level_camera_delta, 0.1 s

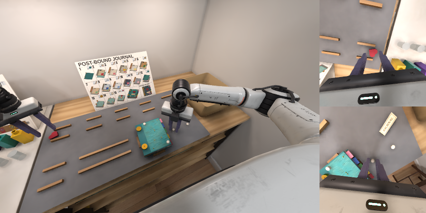R 75 496 305, 0 100 0, 93 0 -36, 24. L -551 453 268, 0 100 0, -75 0 -67, 49. Base. Camera 528, 0 73 69, 100 0 0

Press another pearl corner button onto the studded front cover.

R500505500500500500500 B500500500
